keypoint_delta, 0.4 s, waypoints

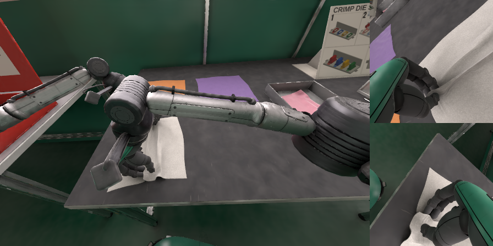R -129 321 140, 30 95 1, -95 30 -1, 16, tips 15 30 124, 23 60 124, 5 61 124, -10 41 61, -21 40 56. L -148 324 334, 0 100 0, -100 0 -1, 0, tips 17 -44 122, 23 -57 124, 6 -55 124, -10 -43 56, -22 -42 51. Base. Head 12 28. Camera 338, -5 72 70, 100 7 0

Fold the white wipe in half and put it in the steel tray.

R506500501524493500476508499t500492501i501520502m502515501r500500503l500500503 L499503501500499500500499500t500488494i498509497m500505498r500500500l501501501 B500500500
